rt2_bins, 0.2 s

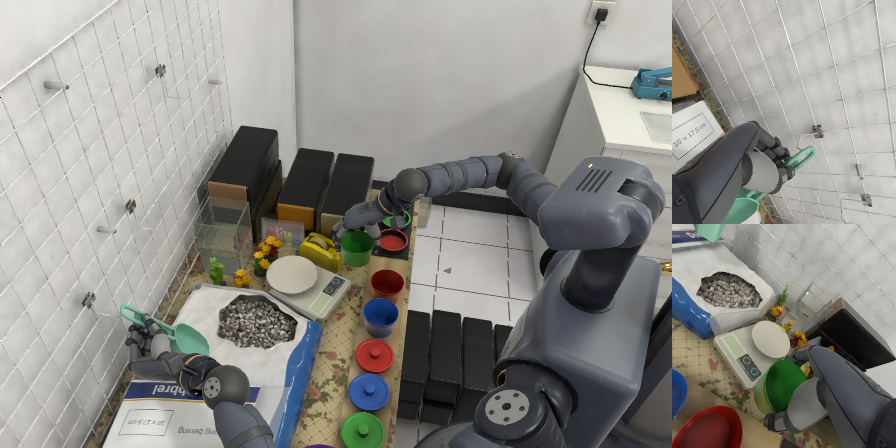R 528 -156 120, 0 0 -100, 93 36 0, 69, tips 15 6 125, 23 91 126, 6 90 125, -10 42 56, -22 42 51. L 702 337 255, 81 -58 7, -54 -70 47, 0, tips 16 -39 124, 21 -53 125, 4 -51 125, -13 -48 122, -27 -48 109. Base. Camera 125 691 1044, 36 -65 -67, -86 -50 3

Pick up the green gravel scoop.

0 158 154 127 128 129 133 109 128 128 128 128 128 128 128 128 128 128 128 128 128 128 128 117 116 131 123 134 127 255 128 128 128 128 128 128 128 128 128 128 128 128 128 128 128 128 128 128
